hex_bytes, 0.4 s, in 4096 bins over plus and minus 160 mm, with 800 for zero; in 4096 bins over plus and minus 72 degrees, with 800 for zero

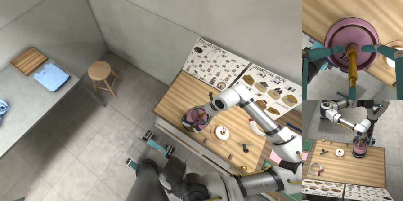R 328 819 213, 1 100 2, 87 0 -49, 43, tips 0 -28 200, 24 14 200, -24 14 200. Base. Camera 1037, 0 93 36, 100 1 0

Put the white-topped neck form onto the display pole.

A019406E8800800800C0B800800800800800800800800800800800800
